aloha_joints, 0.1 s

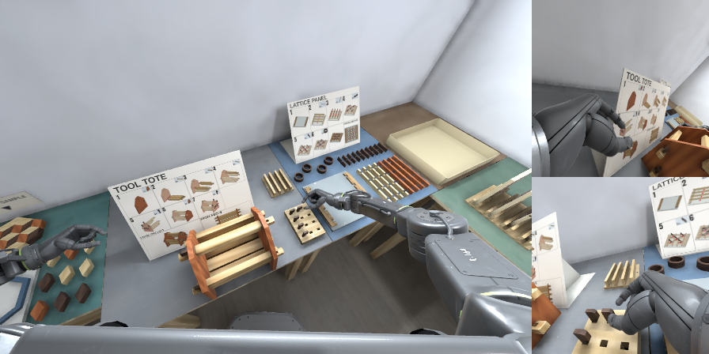R joints 52 31 -102 40 6 47 122, 538 -151 63, -27 80 -53, 95 30 -3, 8, tips 13 24 104, 13 54 105, 6 36 62, -8 34 55, -18 32 50. L joints -24 83 -29 66 16 70 125, 331 484 200, 7 -94 -32, -99 -11 9, 8, tips 12 -25 105, 13 -53 105, 5 -36 62, -8 -33 56, -18 -33 50. Torso joints 923. Base. Camera 129 3 737, 63 1 -78, 2 -100 0
[-0.415, 1.440, -0.502, 1.146, 0.273, 1.215, 2.173, 0.09, 0.012, -0.025, 0.105, 0.013, -0.053, 0.105, 0.005, -0.036, 0.062, -0.008, -0.033, 0.056, -0.018, -0.033, 0.050, 0.908, 0.535, -1.784, 0.695, 0.111, 0.821, 2.135, 0.10, 0.013, 0.024, 0.104, 0.013, 0.054, 0.105, 0.006, 0.036, 0.062, -0.008, 0.034, 0.055, -0.018, 0.032, 0.050, 0.923, 0.000, 0.000, 0.000]

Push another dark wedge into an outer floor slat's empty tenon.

[-0.414, 1.439, -0.502, 1.145, 0.272, 1.215, 2.174, 0.09, 0.012, -0.025, 0.104, 0.013, -0.053, 0.105, 0.005, -0.036, 0.062, -0.008, -0.033, 0.055, -0.018, -0.033, 0.050, 0.876, 0.492, -1.768, 0.656, 0.120, 0.819, 2.113, 0.11, 0.013, 0.024, 0.104, 0.013, 0.054, 0.105, 0.006, 0.037, 0.062, -0.008, 0.034, 0.055, -0.018, 0.033, 0.050, 0.923, 0.000, 0.000, -0.001]
